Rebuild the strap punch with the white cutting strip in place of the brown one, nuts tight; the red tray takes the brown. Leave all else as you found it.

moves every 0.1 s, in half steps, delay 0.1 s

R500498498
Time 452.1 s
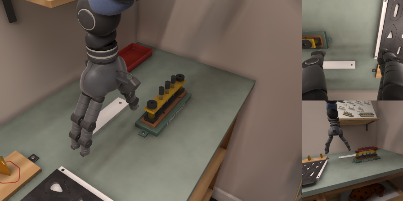C538 R479609361500600500441500419152t500408677i515590678m485590678e564501430

B499502499
B498508497
B496517494
B494526492
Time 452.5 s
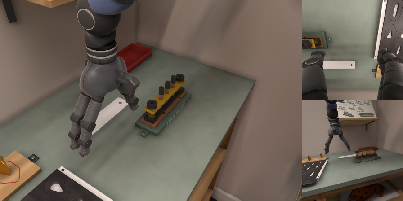C538 R479609361499600500440499420152t500408677i515590678m485590678e563501429

B492535489
B490543486
B489549483
B488555482
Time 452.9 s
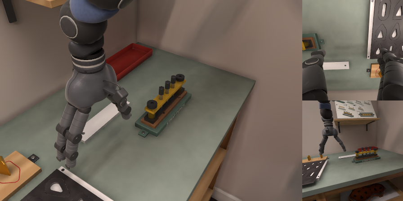C538 R474609351500600500438500422152t500408677i515590678m485590678e561501418

B486560480
B485565478
B485569477
B485571477
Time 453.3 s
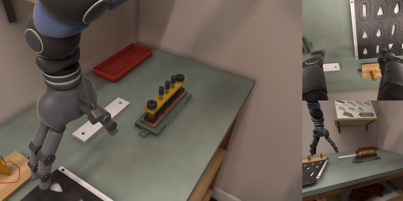C538 R465609337500600500433500426152t500408677i515590678m485590678e556501400

B484572477
B484570477
B484570477
B485566478
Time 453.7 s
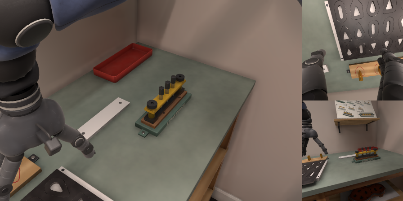C538 R454609322500600500428500431152t500408677i515590678m485590678e549501378

B486563480
B487558481
B488552483
B490546485
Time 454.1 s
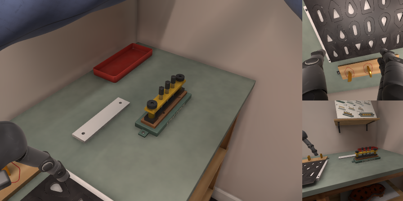C538 R443609309500600500424500435152t500408677i515590678m485590678e542501359

B491539487
B493529490
B495521493
B497513496
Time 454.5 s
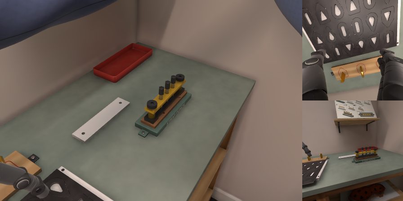C538 R436609301500600500422500438152t500408677i515590678m485590678e536501347

hold
hold
hold
hold
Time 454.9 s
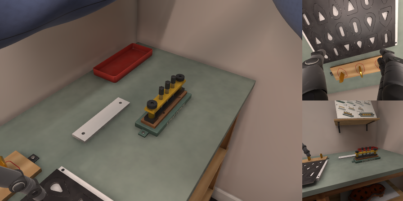C538 R436609301500600500422500438152t500408677i515590678m485590678e535501345

hold
R515496514500494500500t500502500i500498500m500498500
R530494534500488500500t500511500i500489500m500489500
R543490549500484500500t500512500i500488500m500488500
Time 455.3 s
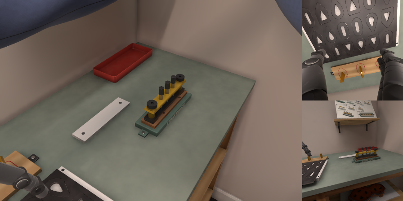C538 R437609303500600500423500436152t500409677i515589678m485589678e536501346

R545490551500484500500t500511499i500489499m500489499
R547490552500484500500t500508499i500490499m500490499e551488530
R545492551500482500500t500506500i500489500m500489500e551486528
R545490551500482498500t500506500i500488500m500488500
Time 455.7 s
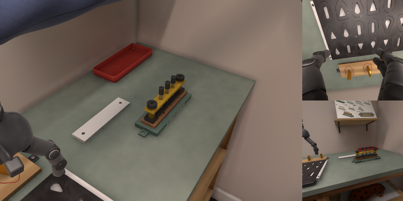C538 R447607314499600500432499427128t500424676i515573678m485573678e547499353

R543490551500482498500t500506500i500488500m500488500
R545492551502482498500t500507500i500488500m500488500
R545492551502482500500t500508500i500488500m500488500
R545490551500482500500t500508500i500488500m500488500e552490520
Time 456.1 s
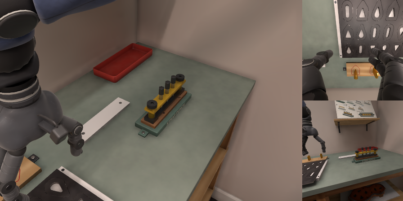C538 R456606326500600500442500418106t500431677i515559678m485559678e558497359

R543490551500484498500t500509500i500488500m500488500
R543490549500484498500t500509500i500488500m500488500
R543492549500482500500t500510500i500488500m500488500
R545492551502482500500t500510500i500488500m500488500
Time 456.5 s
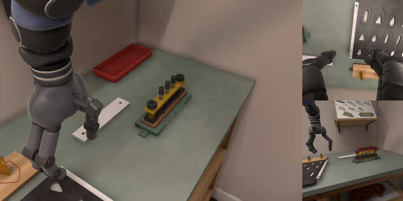C538 R466604337500600499453499412082t500441677i515545678m485545678e569495364

R547490552502482500500t500510500i500488500m500488500e551492514
R545490549500482498500t500511500i500488500m500488500e549490510
R545490551500482498500t500512500i500495500m500495500
R542490553500482498500t500512500i500495500m500495500
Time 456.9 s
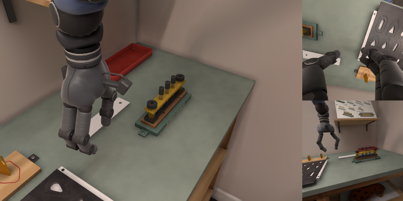C538 R475603348500600499465499406056t500454677i515532678m485532678e581493367

R543490551502482500500t500512500i500497500m500497500
R545490551502482500500i500499500m500499500
R545490551500482500500t500507498i500493498m500493498e547494507
R545490551500482498500t500503500i500499500m500499500
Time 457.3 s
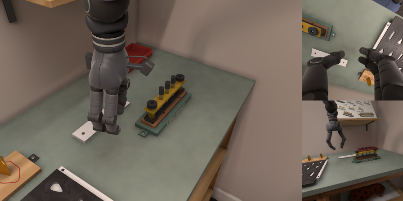C538 R485601360499600500478500402040t500467677i515529678m485529678e592493370

R545490549502482498500t500506498i500496499m500496499
R545490549502482500500t500515496i500490498m500490498
R543490549502484500500t500502500i500499500m500499500
R544492553500484498500i500503501m500503501e540500503
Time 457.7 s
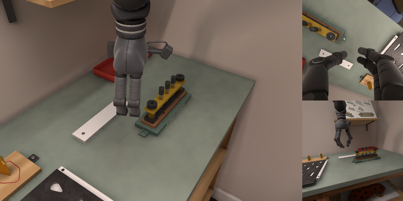C538 R494600371499600500491500400023t500477674i515522676m485522676e602492371

R543492551500482498500t500493503i500507502m500507502e538498500
R543490549502482500500e538498502
R543488547502484500500e536500504
R536490540500486498500e528502503
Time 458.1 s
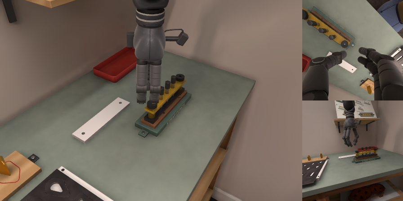C538 R503598382499600500504500400033t500471677i515527678m485527678e611491372

R527494531500490498500e518504502
R512496515e510502501
R506496503502498500500
hold
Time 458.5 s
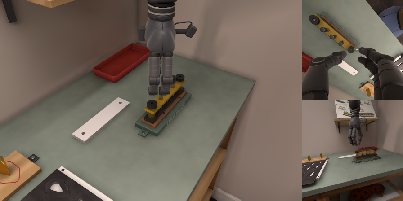C538 R508598389500600499510499401034t500471677i515527678m485527678e616491372

hold
hold
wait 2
R498496496
R497496494
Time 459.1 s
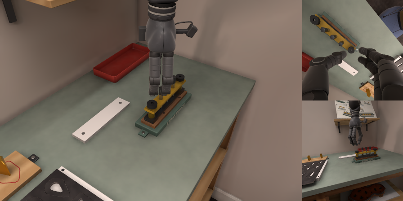C538 R508598388500600500510500401034t500471677i515527678m485527678e617491371

R499496494
hold
hold
hold
R496502500
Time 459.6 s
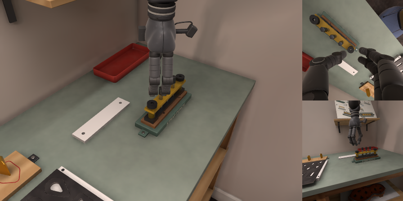C538 R508597388500600500510500401034t500471677i515527678m485527678e616491371

R492514503500502500500t500501500i500499500m500499500
R485548506
R485576508500502500500t500504500i500496500m500496500
R491574505500502500500t500507498i500495499m500495499e481536530
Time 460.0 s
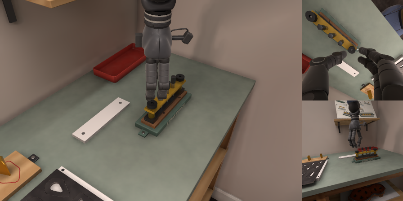C538 R506604389500600500510500400032t500472677i515527678m485527678e614493374

R498552500t500503500i500497500m500497500
R500522496t500504500i500495500m500495500
R500506496t500503501
Rt500498500i500495500m500495500
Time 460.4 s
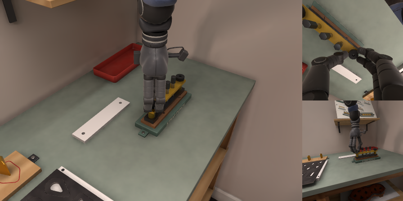C538 R506614390500600500509500400023t500477676i515522678m485522678e612499378

R498500496500494500500t500506498i500496498m500496498
R498500498500458500500t500517493i500488495m500487495
R496498498500422500500t500528487i500481491m500481491e491486487
R496498496500402500500t500529486i500479491m500479491
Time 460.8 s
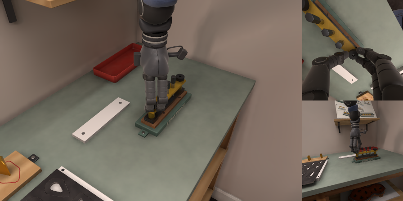C538 R505615390500600500528500404018t500479676i515519677m485520677e611498378

R498496496500398500500i500478492m500479492e490478481
R498496496500398500500t500527487
R499496494500398502500i500479492e492478479
R498496496500416502500t500515494i500488496m500489496
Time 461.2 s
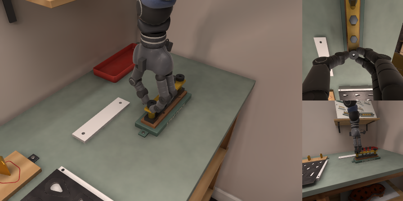C538 R505615390501600500585499448016t500480675i515519677m485518677e609493373

R498494496500456500500t500501499i500499499m500499499e500500502
Rt500499500i500501500m500501500
R500494498t500498500i500502500m500502500
Rt500497500i500503500m500503500
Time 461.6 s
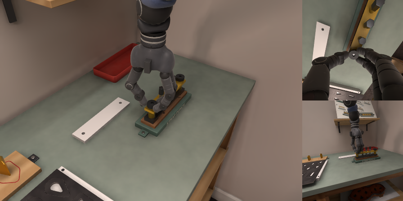C538 R505614390500600500597499474020t500478675i515521678m485521678e609491372

hold
Ri500502499m500502499
hold
Rt500498500i500502500m500502500
Rt500498501i500502501m500503501
Rt500497501i500502501
R511496507500504500500i500502501e516520518
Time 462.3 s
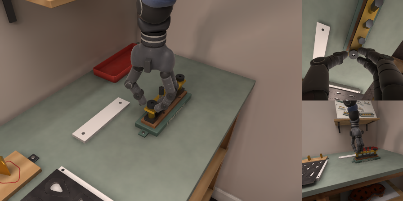C538 R505614390500600500596500474028t500474676i515525677m485524677e609491372

R535496530500512500500e544546541
R551496534500516500500e561558551
R552496504e558546537
R529496479
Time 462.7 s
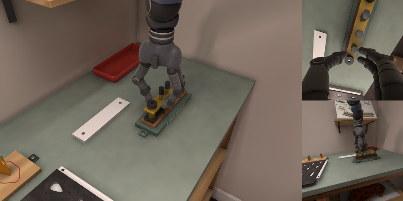C538 R511614395500600499594500467031t500472676i515526678m485526678e617498378

R490494481
R463494486
R456498477500500500500
R467498458t500498501
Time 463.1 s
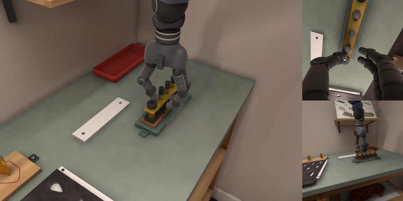C538 R512613393500600500594500465030t500474676i515526678m485526678e618500379

R486498444t500501500
R506498448
R525500461t500506499
R537500478t500507499e532500500
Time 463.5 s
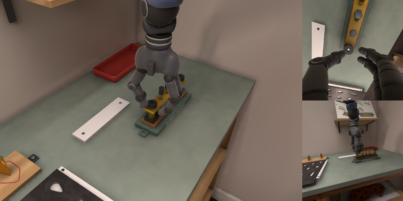C538 R508613384500600500594500466036t500467678i515526678m485526678e615500379

R543498497t500507498
R540498517t500506498
R530498538
R513498546
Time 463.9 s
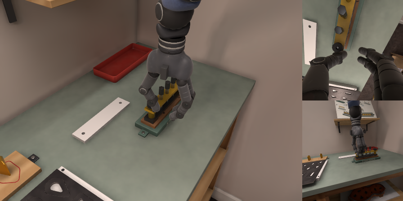C538 R516613382500600500594500467029t500475676i515526678m485526678e623500379

R493498543t500498501
R476498532t500497501
R464496516t500495502
R458496497t500494502
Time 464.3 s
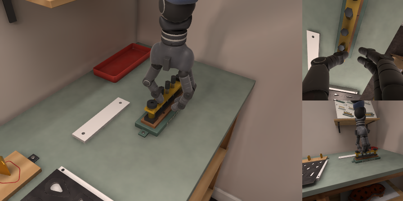C538 R516613392500600499594500466027t500477675i515526678m485526678e622501380

R458496477t500493502e460492496
R467496456t500492502
R482498442t500496501
R504498446
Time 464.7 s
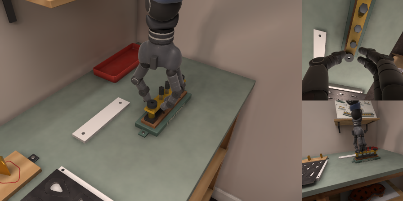C538 R508613390500600500594500465036t500467678i515526678m485526678e615499379

R525498461t500504499
R537498478t500505499
R543498497t500507499
R540498517t500509498
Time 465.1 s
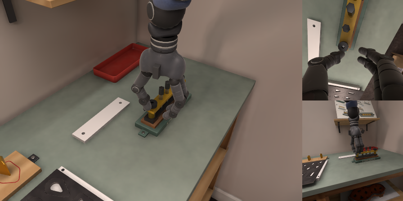C538 R511613381500600500594500466039t500465678i515526678m485526678e618500379

R532498538
R518498554t500505499e512504501
R497498548
R476498532t500497501
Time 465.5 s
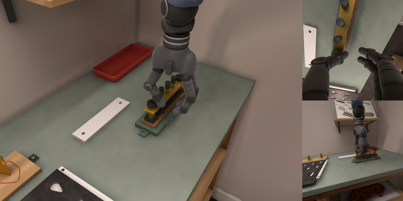C538 R518613388500600499594500467027t500477675i515526678m485526678e625501379

R464496514t500497501
R458496497t500495501
R458496477t500493502
R467496456t500492502
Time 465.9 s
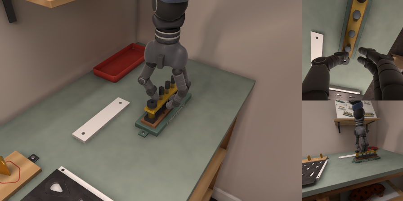C538 R512613393500600500594500465026t500478675i515526678m485526678e618501380

R483496440t500496501
R506496446e506496497
R527498461t500503499
R539498478t500505499
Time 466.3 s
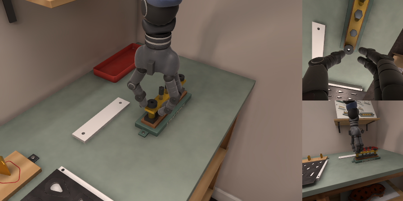C538 R508613384500600500594500466038t500466678i515526678m485526678e615499379

R543498497t500507498
R540498517t500509498
R534498538t500509498
R518498554t500504499
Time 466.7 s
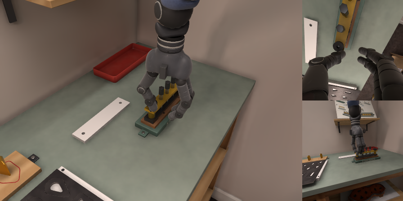C538 R515613381500600500595500468032t500472676i515526678m485526678e622500379

R495498548e490502503
R476498532t500498501
R464496512t500496501
R460496496t500494502
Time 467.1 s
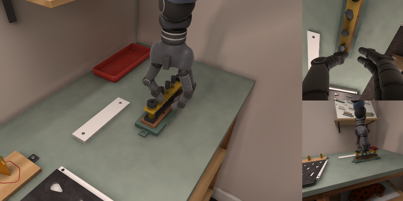C538 R516613392500600499594500466027t500477675i515526678m485526678e622501380

R460496477t500493502
R467496456t500492502
R483498440
R506500446
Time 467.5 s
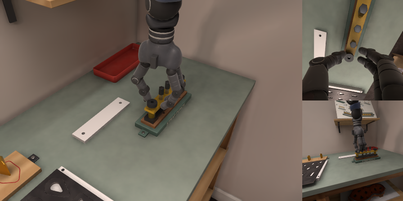C538 R508612390500600500594500465036t500468677i515526678m485526678e615500379

R527498461t500503500e522498498
R537498478t500505499
R543498495t500506499
R542498517t500508498
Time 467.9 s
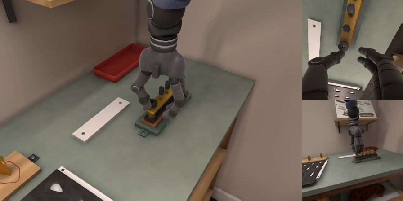C538 R511612381500600500594500466038t500465678i515526678m485526678e618499378

R536498538t500509498
R520498555
R497498548
R476498532t500497501
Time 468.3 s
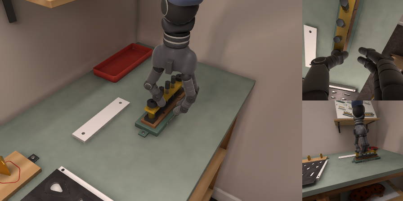C538 R518612388500600499594500467027t500477675i515526678m485526678e625501380

R462496514t500497501e462496500
R458494495t500494502
R461496475t500493502
R469496456t500493502
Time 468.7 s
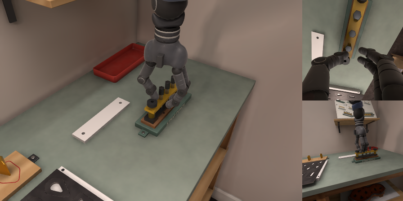C538 R512612393500600500594500465027t500477675i515526678m485526678e618500380

R486498442t500497500
R508498447t500502499
R527498461t500503499
R536498480t500504499
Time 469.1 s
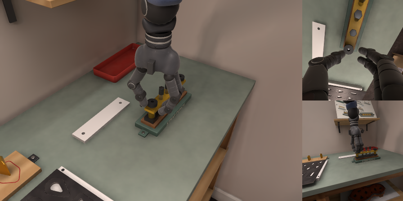C538 R508612384500600500594500466037t500467677i515526678m485526678e615500379

R542498499t500504499e538502500
R540498517t500504499
R532498536t500504500
R515500546
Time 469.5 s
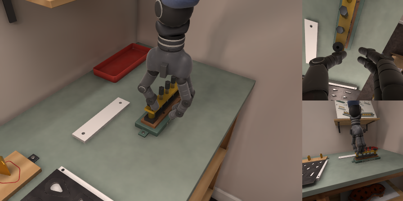C538 R515612382500600500594500467030t500474676i515526678m485526678e623500379

R495500544
R476498532t500496501
R464496516t500495501
R460496496t500495501
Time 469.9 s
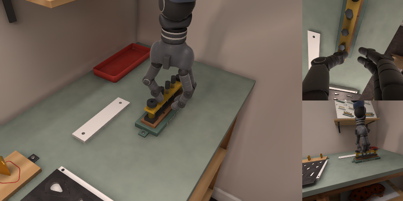C538 R516612392500600499594500466028t500476676i515526678m485526678e622501380

R462496476t500495501e464496496
R467500470t500501500i500495500m500496500
R472502481t500502499
R480504496i500495500m500496500
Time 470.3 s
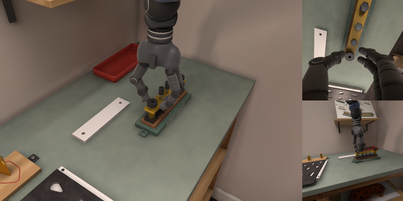C538 R508612390500600500594500466035t500469677i515526678m485525678e614500379

Ri500496500m500496500
R498498500t500507498i500496498m500497499
Rt500502500i500498500m500498500
Rt500504500m500498500
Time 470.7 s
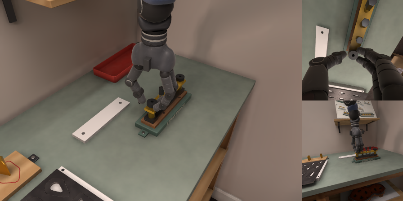C538 R505613390500600500594500466027t500472676i515520678m485521678e612501379

Rt500503501i500501501
Ri500501500
Rt500504500m500501500
R498498498500490500500t500505498i500494498m500495498
